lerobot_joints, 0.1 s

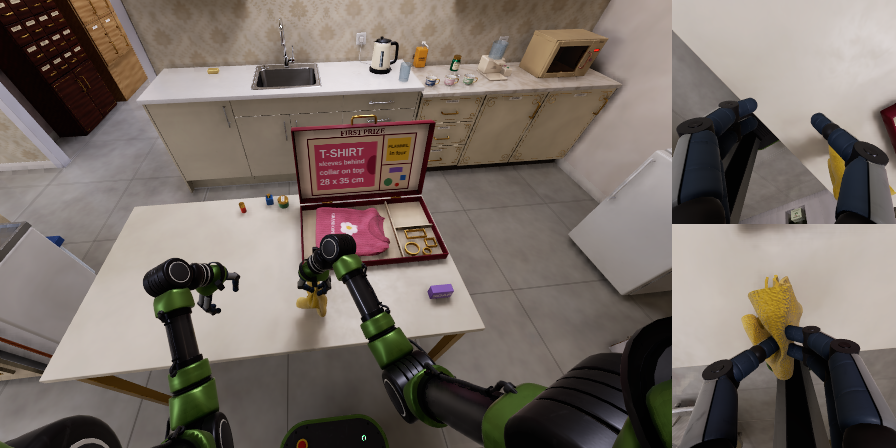R joints -21 14 91 37 -89 116, 519 17 150, 0 0 -100, -1 -100 0, 4, tips 0 -13 142, 12 8 144, -12 9 145. L joints 18 3 111 34 -90 129, 502 294 183, 0 0 -100, 76 -65 0, 59, tips 0 39 145, 12 -37 146, -12 -37 146. Torso joints 734. Base. Head -6 49. Camera 112 -7 937, 65 -7 -75, -10 -100 0
{"right_j1.pos": -21.0, "right_j2.pos": 13.9, "right_j3.pos": 91.3, "right_j4.pos": 36.6, "right_j5.pos": -88.6, "right_j6.pos": 115.8, "right_grip.pos": 3, "right_thumb_x.pos": 0.0, "right_thumb_y.pos": -12.7, "right_thumb_z.pos": 142.4, "right_index_x.pos": 11.5, "right_index_y.pos": 8.4, "right_index_z.pos": 143.8, "right_middle_x.pos": -11.5, "right_middle_y.pos": 8.5, "right_middle_z.pos": 145.2, "left_j1.pos": 18.1, "left_j2.pos": 2.8, "left_j3.pos": 111.1, "left_j4.pos": 33.5, "left_j5.pos": -90.1, "left_j6.pos": 128.5, "left_grip.pos": 47, "left_thumb_x.pos": 0.0, "left_thumb_y.pos": 39.1, "left_thumb_z.pos": 145.2, "left_index_x.pos": 11.5, "left_index_y.pos": -37.1, "left_index_z.pos": 146.5, "left_middle_x.pos": -11.5, "left_middle_y.pos": -37.5, "left_middle_z.pos": 146.5, "t1.pos": 733.6, "forward.pos": 0.0, "left.pos": 0.0, "turn_left.pos": 0.0, "pan.pos": -5.7, "tilt.pos": 48.8}

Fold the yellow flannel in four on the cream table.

{"right_j1.pos": -21.1, "right_j2.pos": 14.1, "right_j3.pos": 91.3, "right_j4.pos": 36.6, "right_j5.pos": -88.6, "right_j6.pos": 116.1, "right_grip.pos": 0, "right_thumb_x.pos": 0.0, "right_thumb_y.pos": 9.1, "right_thumb_z.pos": 130.6, "right_index_x.pos": 11.5, "right_index_y.pos": -6.6, "right_index_z.pos": 136.2, "right_middle_x.pos": -11.5, "right_middle_y.pos": -11.1, "right_middle_z.pos": 135.0, "left_j1.pos": 18.1, "left_j2.pos": 2.8, "left_j3.pos": 111.1, "left_j4.pos": 33.5, "left_j5.pos": -90.1, "left_j6.pos": 128.5, "left_grip.pos": 47, "left_thumb_x.pos": 0.0, "left_thumb_y.pos": 38.8, "left_thumb_z.pos": 145.2, "left_index_x.pos": 11.5, "left_index_y.pos": -37.5, "left_index_z.pos": 146.5, "left_middle_x.pos": -11.5, "left_middle_y.pos": -37.8, "left_middle_z.pos": 146.5, "t1.pos": 733.6, "forward.pos": 0.2, "left.pos": 0.0, "turn_left.pos": 0.0, "pan.pos": -5.6, "tilt.pos": 48.8}
